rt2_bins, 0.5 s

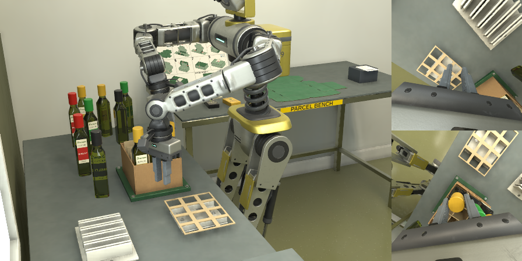R 349 147 976, -16 13 -98, 65 76 0, 35. L 437 391 922, 0 0 -100, 52 -85 0, 22. Base. Camera 714 1587 1522, -28 -89 -35, -95 31 -3

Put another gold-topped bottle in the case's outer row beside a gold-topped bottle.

0 128 128 133 128 128 128 125 128 128 128 128 128 128 204 128 128 128
